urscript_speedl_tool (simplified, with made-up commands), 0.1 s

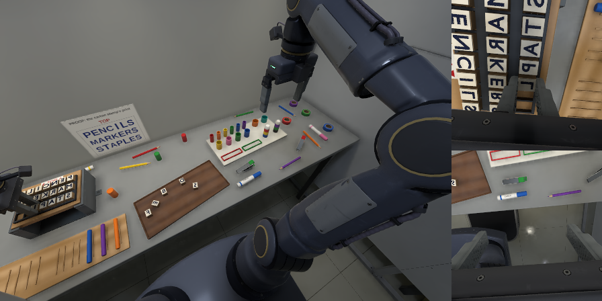R 157 271 413, 0 100 0, 89 0 46, 110. L -629 536 214, 0 100 0, 47 0 -88, 23. Base. Camera 648, 0 76 65, 100 0 0

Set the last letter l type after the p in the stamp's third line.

right: speedl(in_tool([-0.002, 0.005, 0.001, 0.00, 0.00, 0.00]), a=5)
right: rq_move(0)
left: speedl(in_tool([0.000, 0.002, 0.015, 0.00, 0.00, 0.00]), a=5)
left: rq_move(255)
set_base([0.000, 0.000, 0.00])
